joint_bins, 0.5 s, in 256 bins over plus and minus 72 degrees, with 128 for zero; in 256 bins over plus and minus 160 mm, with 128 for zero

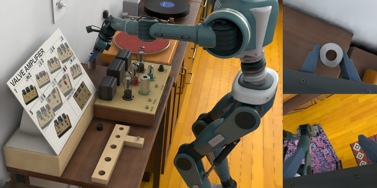R joints 50 117 -33 131 -64 94 -157, 244 -409 1072, 0 0 -100, 0 -100 0, 110. L joints 81 0 -108 38 71 -60 70, 685 82 830, 44 17 -88, 35 -94 0, 39. Torso joints 382. Base. Camera -240 1680 1848, 32 -77 -55, -91 -41 4

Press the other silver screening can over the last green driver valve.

128 128 128 128 128 128 128 255 149 154 132 178 129 111 140 67 128 128 128 128
